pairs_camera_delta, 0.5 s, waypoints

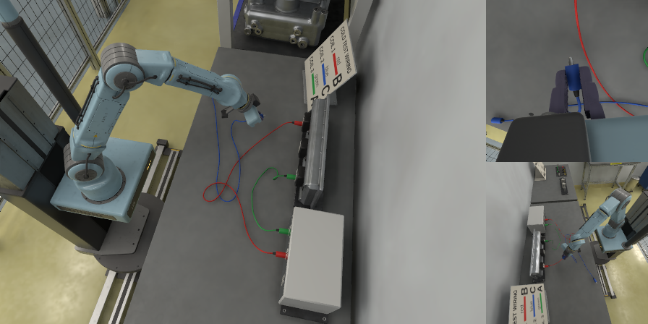R 55 -175 1181, 53 28 80, 30 83 -48, 15. Base. Camera 1061, 0 -51 -86

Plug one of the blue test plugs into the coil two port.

position x=+102 y=+89 z=-36 rotation rx=-0.2 ry=+14.6 rz=+24.5 grip=-15 | base forward=+0 left=+0 turn_left=+0.0
